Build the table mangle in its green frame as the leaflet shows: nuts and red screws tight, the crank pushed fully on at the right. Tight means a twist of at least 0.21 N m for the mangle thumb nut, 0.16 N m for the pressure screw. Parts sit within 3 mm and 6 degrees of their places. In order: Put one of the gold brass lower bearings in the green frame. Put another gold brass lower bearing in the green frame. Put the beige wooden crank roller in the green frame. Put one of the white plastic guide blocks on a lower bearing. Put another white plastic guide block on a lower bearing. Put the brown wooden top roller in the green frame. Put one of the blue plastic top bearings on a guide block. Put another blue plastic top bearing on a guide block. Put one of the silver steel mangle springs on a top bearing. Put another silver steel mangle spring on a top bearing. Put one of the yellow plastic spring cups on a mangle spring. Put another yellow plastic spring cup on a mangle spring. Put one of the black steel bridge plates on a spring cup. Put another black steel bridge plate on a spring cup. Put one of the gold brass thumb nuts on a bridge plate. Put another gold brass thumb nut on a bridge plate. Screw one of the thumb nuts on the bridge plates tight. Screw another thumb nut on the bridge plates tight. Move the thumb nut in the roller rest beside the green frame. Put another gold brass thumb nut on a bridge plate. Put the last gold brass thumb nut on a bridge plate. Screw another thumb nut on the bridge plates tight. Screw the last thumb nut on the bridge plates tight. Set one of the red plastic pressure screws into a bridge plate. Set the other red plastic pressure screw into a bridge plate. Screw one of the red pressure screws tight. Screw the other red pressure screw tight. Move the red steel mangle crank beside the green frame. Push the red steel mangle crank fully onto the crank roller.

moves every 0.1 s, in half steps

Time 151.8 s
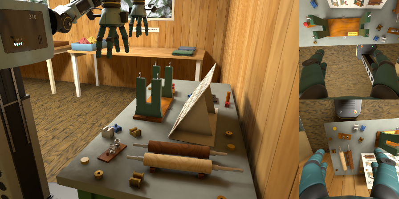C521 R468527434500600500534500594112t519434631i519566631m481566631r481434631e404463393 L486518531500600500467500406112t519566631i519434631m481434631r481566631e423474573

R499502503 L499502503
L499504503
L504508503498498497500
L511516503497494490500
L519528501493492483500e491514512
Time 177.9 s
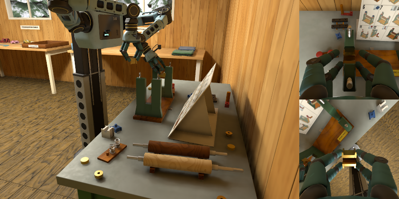C521 R477547520500600500411500455027t519479630i519522630m481522630r481478630e406483491 L517573572562576481471500404044t519530630i519470631m481478636r481523636e525496634

L485506506484500452500
L489512504490500466500
L493526504494500481500
L496540505
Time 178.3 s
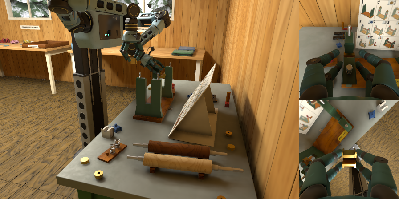C521 R477547520500600500411500455027t519479630i519522630m481522630r481478630e406483491 L516575573580554475471500404044t519530630i519470631m481478636r481523636e521501625

L497552504
L497556504
L497556504
L497550504
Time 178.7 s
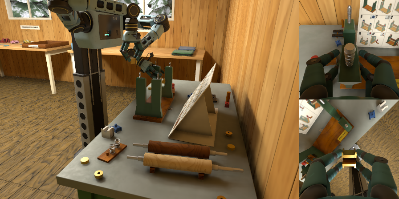C521 R477547520500600500411500455027t519479630i519522630m481522630r481478630e406483491 L516584573581553475471500404044t519530630i519470631m481478636r481523636e519508622

L497540504
L497528504
L499516503
hold
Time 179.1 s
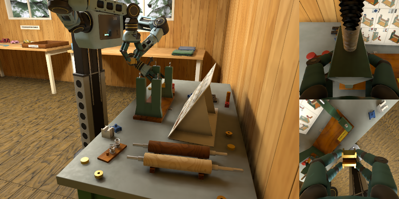C521 R477547520500600500411500455027t519479630i519522630m481522630r481478630e406483491 L516589573581553475471500404044t519530630i519470631m481478636r481523636e518511620

hold
hold
hold
R512482509 Lm500504499r500496499
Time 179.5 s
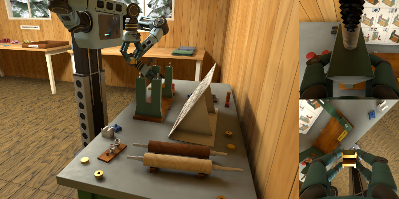C521 R477547520500600500411500455027t519479630i519522630m481522630r481478630e406483491 L516590573581553475471500404044t519530630i519470631m481478636r481523636e518512621

R524464514500498500500 Lm500499500r500501500
R535454517 L499498503t500502500i500498500m500498500r500502500
R533454518499496498500 L499492503t500505500i500495500m500496499r500504499
R524468514 L499464503t500506500i500494500m500492497r500508497
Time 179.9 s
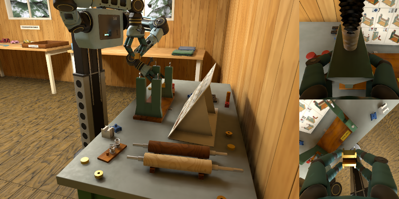C521 R482541522500600500411500454027t519478630i519522630m481522630r481478630e411480493 L516590573581553475471500404047t519532630i519469631m481475636r481525636e518511621

L499436503t500502500i500498500m500488496r500512496
L499418503503500505500t500497500i500503500m500493496r500507496
L501418502506500515500t500495500m500498497r500502497
L509436500514500541500t500496501m500502499r500498499
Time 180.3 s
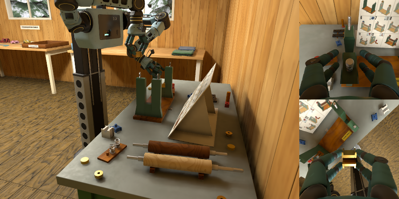C521 R483539522500600500411500454027t519478630i519522630m481522630r481478630e412479494 L516577573578558476470500404046t519531630i519468631m481467631r481533631e521503625

L517456497521500566500r500497499
L523474496527498588500m500502500
L522484494528500599500r500498500
L521484493527500602500
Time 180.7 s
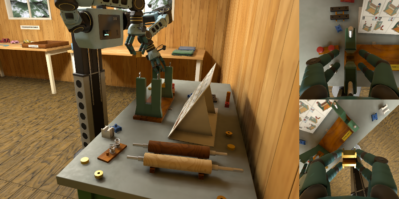C521 R483539522500600500411500454027t519478630i519522630m481522630r481478630e412479494 L518574573548587488471502404044t519530631i519469631m481469631r481531631e526496641

L517478493524500596500
L512456493518500573500
L506436494510500547500
L502418499505498525500
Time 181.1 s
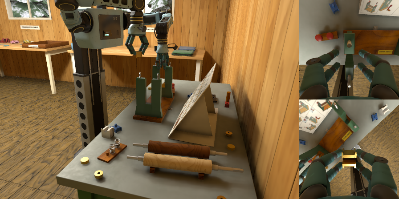C521 R483539522500600500411500454027t519478630i519522630m481522630r481478630e412479494 L520566572503600500470500405044t519530631i519469631m481469631r481530631e527497646

L499410503501492511500
L497416504500468504500
L497430504500442500500e493462504
L500442509500416500500
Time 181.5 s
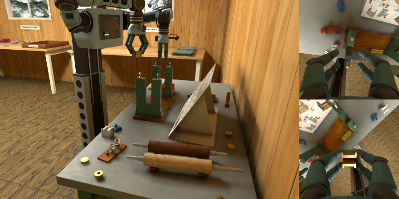C521 R483539523500600500411500454027t519478630i519522630m481522630r481478630e412479494 L520553572500600500491500400044t519530631i519469631m481469631r481530631e527491648

L505450518500400500500
L510460531500392500500
L515472542500394500500
L518486547501406502500
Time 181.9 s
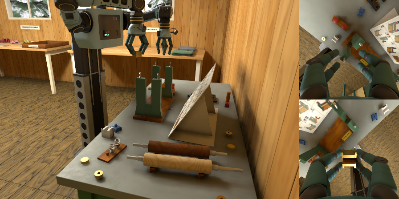C521 R483539522500600500411500454027t519478630i519522630m481522630r481478630e412479494 L522547577501600499550499413044t519530631i519469631m481469631r481530631e526487653

L517498546501422502500
L511502533501450502500
L505502518502474499500
hold
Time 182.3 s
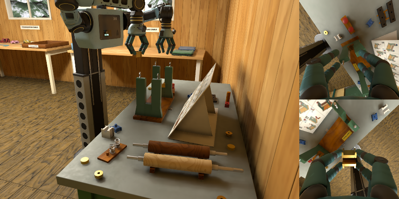C521 R483539523500600500411500454027t519478630i519522630m481522630r481478630e412479494 L524547582500600499572499431044t519530631i519469631m481469631r481530631e526486658

hold
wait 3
R499496503
hold
hold
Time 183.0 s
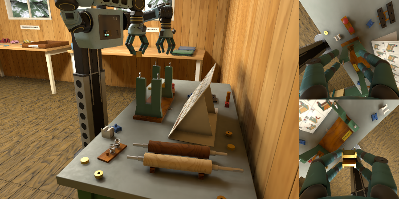C521 R483539523500600500411500454027t519478630i519522630m481522630r481478630e412479494 L524547582500600500573500432044t519530631i519469631m481469631r481530631e526486658

R497496502 B500498502
B499493507
B498485516
L495498498 B497476525
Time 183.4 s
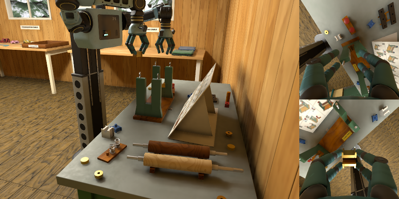C521 R484539522500600500413500451027t519478630i519522630m481522630r481478630e413479492 L523547583500600500575500434044t519530631i519469631m481469631r481530631e523486658

R494498497 L494498497500500500500 B496467532
L493498495 B495460539
B495453547
B495447553
